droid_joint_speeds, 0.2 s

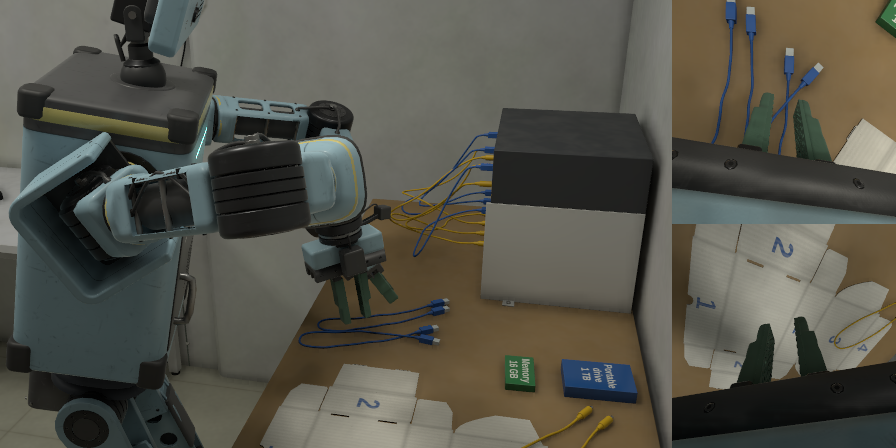R joints 133 48 -121 134 90 -73 -26, 354 -210 1055, 16 -6 -99, 94 32 13, 22. L joints 93 20 -104 116 42 -91 111, 436 54 946, 56 9 -83, 15 -99 0, 22. Torso joints 499. Base. Camera 279 -1239 1632, 4 92 -39, 100 -5 -2

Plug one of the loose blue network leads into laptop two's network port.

[0.00, -0.01, 0.01, -0.02, 0.03, -0.01, 0.00, 0.80, 0.00, 0.01, -0.02, 0.00, -0.04, 0.04, -0.02, 0.80, 0.000, 0.000, 0.000, 0.00]
